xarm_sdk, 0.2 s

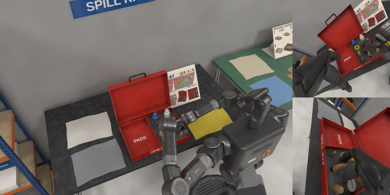R 377 250 96, 2 0 -100, 63 78 1, 16, tips 14 30 124, 23 60 125, 6 61 126, -10 43 56, -22 42 51. L 269 397 337, 0 0 -100, -100 0 0, 96, tips 15 12 123, 21 -106 124, 4 -106 125, -13 -107 122, -28 -104 102. Base. Camera -475 782 1484, 65 -27 -71, -43 -90 -5
right.set_servo_cartesian([377.0, 249.8, 95.6, 179.2, 1.1, 140.9])
right.set_gripper_position(139)
right.move_thumb(14.4, 30.0, 124.0)
right.move_index(23.3, 60.3, 125.3)
right.move_middle(5.7, 61.1, 125.8)
right.move_ring(-10.0, 42.6, 55.9)
right.move_little(-21.9, 42.3, 51.1)
left.set_servo_cartesian([268.6, 396.9, 336.6, 180.0, -0.1, -90.0])
left.set_gripper_position(850)
left.move_thumb(15.0, 12.0, 123.1)
left.move_index(21.1, -105.7, 124.2)
left.move_middle(4.0, -106.2, 125.3)
left.move_ring(-12.6, -106.9, 121.5)
left.move_little(-28.1, -104.4, 102.2)
base.move(0.0, 0.0, 0.0)

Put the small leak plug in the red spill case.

right.set_servo_cartesian([376.8, 250.9, 89.8, 179.1, 1.2, 140.9])
right.set_gripper_position(6)
right.move_thumb(14.7, 41.1, 121.0)
right.move_index(22.5, 55.1, 123.9)
right.move_middle(6.0, 55.0, 123.0)
right.move_ring(-10.5, 42.1, 56.4)
right.move_little(-21.3, 41.4, 51.7)
left.set_servo_cartesian([268.6, 396.8, 336.6, 180.0, -0.1, -90.0])
